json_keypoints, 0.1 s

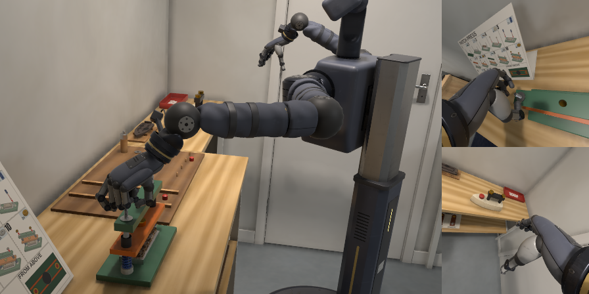R 539 -324 279, 0 0 -100, 100 1 0, 96, tips 15 -12 123, 21 106 124, 4 106 125, -13 107 122, -28 104 102. L 97 839 163, 6 -1 -100, -41 -91 -1, 21, tips 17 -22 107, 17 -72 108, 6 -44 69, -10 -41 60, -22 -41 54. Base. Camera -587 1397 621, 59 -74 -33, -77 -64 6
{"right": {"points": [538.9, -324.3, 399.3, 480.8, -324.6, 279.4, 596.8, -323.7, 279.2], "thumb": [14.9, -12.0, 123.1], "index": [21.1, 105.6, 124.2], "middle": [3.9, 106.3, 125.3], "ring": [-12.5, 106.7, 121.6], "little": [-28.2, 104.4, 102.2]}, "left": {"points": [89.7, 840.3, 283.1, 88.4, 820.2, 163.0, 105.4, 857.6, 163.6], "thumb": [16.6, -21.6, 106.7], "index": [16.8, -71.7, 107.8], "middle": [6.0, -43.7, 69.0], "ring": [-9.6, -41.2, 59.6], "little": [-21.9, -40.9, 54.5]}, "base": [0.0, 0.0, 0.000]}

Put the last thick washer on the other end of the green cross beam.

{"right": {"points": [539.0, -324.4, 399.2, 480.9, -324.7, 279.3, 596.9, -323.8, 279.1]}, "left": {"points": [110.8, 833.6, 297.5, 109.6, 812.7, 177.5, 126.3, 850.8, 177.9], "thumb": [16.5, -21.0, 106.8], "index": [16.7, -72.3, 107.7], "middle": [6.0, -43.7, 73.4], "ring": [-9.6, -40.3, 64.1], "little": [-21.8, -40.5, 56.3]}}
